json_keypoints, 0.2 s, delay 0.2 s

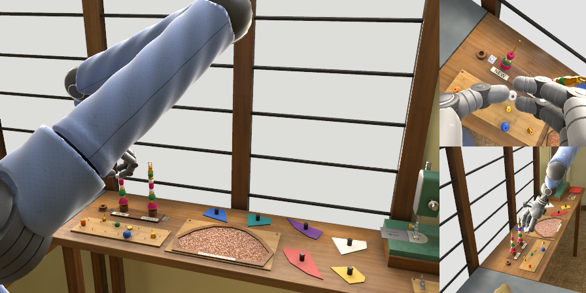R 715 -80 979, 48 5 -87, 43 -88 19, 5, tips 0 -16 159, 15 9 159, -15 14 161. Camera -345 -691 1493, 91 24 -33, 25 -97 1
{"arm": {"points": [656.9, -86.0, 1083.7, 709.6, -69.3, 976.5, 720.4, -91.6, 981.3], "thumb": [0.0, -15.9, 159.1], "index": [15.2, 9.4, 159.2], "middle": [-15.2, 14.0, 160.6]}}

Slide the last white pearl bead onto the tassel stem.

{"arm": {"points": [701.6, -54.4, 1108.4, 757.3, -49.6, 1001.8, 763.0, -68.4, 1005.8], "thumb": [0.0, -13.8, 157.7], "index": [15.2, 10.0, 159.1], "middle": [-15.2, 10.0, 158.6]}}
